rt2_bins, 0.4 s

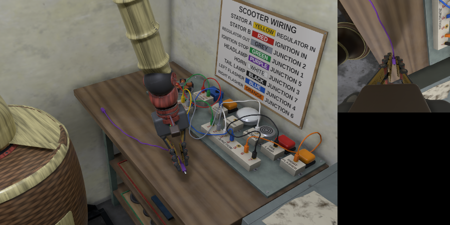R -183 -447 101, -18 -13 -98, -50 -84 20, 11. Base. Camera -707 133 806, 58 -59 -56, -71 -71 0

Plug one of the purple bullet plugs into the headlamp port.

0 134 89 156 88 101 97 255 128 128 128
